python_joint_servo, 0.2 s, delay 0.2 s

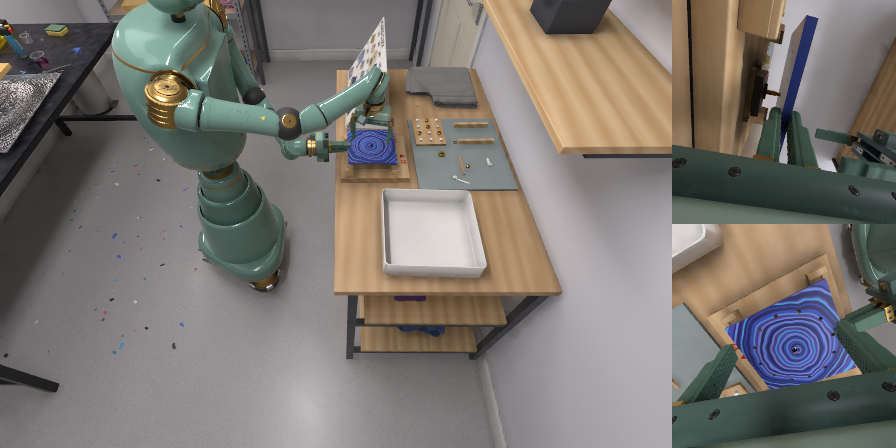R joints 77 0 -50 45 93 -126 1, 613 -81 975, 0 0 -100, -97 23 0, 110. L joints 22 -3 -57 73 -63 -67 26, 537 -15 874, 100 5 -1, 1 0 100, 9. Torso joints 351. Base. Camera 515 -1030 1797, -2 58 -82, 100 1 -2
right.servo_j([1.350, 0.004, -0.880, 0.780, 1.615, -2.200, 0.019])
right.gripper.move(0.110)
left.servo_j([0.387, -0.046, -0.991, 1.268, -1.095, -1.177, 0.445])
left.gripper.move(0.009)
torso.move(0.351)
base.move(0.000, 0.000, 0.000)

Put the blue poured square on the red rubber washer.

right.servo_j([1.349, 0.004, -0.880, 0.781, 1.615, -2.201, 0.020])
left.servo_j([0.390, -0.052, -0.997, 1.230, -1.119, -1.181, 0.488])
left.gripper.move(0.000)
